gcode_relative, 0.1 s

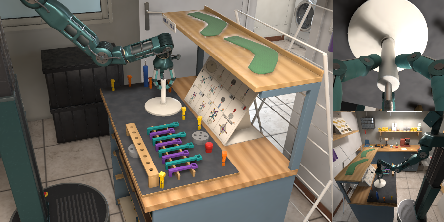R 568 -78 130, 1 0 -100, -19 -98 0, 23, tips 0 -20 152, 17 10 151, -17 10 151. Base. Camera 114 -1439 834, 28 81 -51, 95 -32 1

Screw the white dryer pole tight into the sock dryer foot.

G91 G1 X-0.2 Y0.0 Z-0.3 A0.0 B0.0 C0.4 S7.1
M100 (thumb) 0.0 3.3 -0.9
M100 (index) -3.8 -2.2 -1.2
M100 (middle) 3.7 -2.1 -1.3
